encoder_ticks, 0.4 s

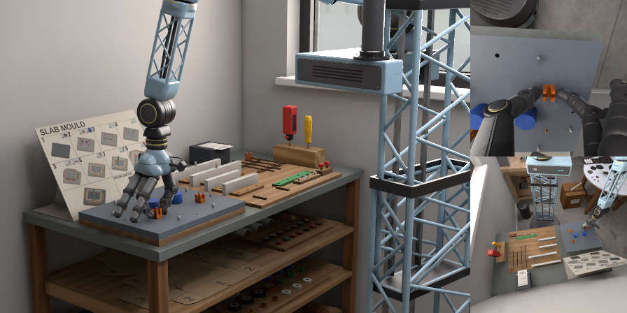R joints -56 65 -7 101 32 14 -79, 454 493 926, 0 3 -100, -20 98 3, 28, tips 0 -27 175, 30 115 164, 0 24 178, -30 118 163. Torso joints 830. Base. Camera -1216 1608 1543, 75 -63 -23, -64 -76 -1
1407,2793,1970,3198,2407,2207,1152,28,0,-27,175,30,115,164,0,24,178,-30,118,163,830,0,0,2048

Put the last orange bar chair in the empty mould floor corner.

1408,2783,1969,3206,2405,2209,1152,29,0,-27,175,30,124,157,0,25,178,-30,123,158,830,0,0,2048
